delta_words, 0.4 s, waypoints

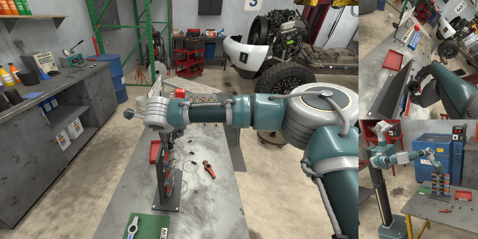R -41 404 454, 0 100 0, 25 -1 97, 41, tips 15 18 125, 24 75 125, 7 74 125, -10 40 63, -21 39 58. Base. Camera 1508, 0 55 84, 100 0 0

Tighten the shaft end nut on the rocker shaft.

R right 1 up 1 ccw 46 open 1t500500500i500500500m500500500r500500503l500500502 B500500500
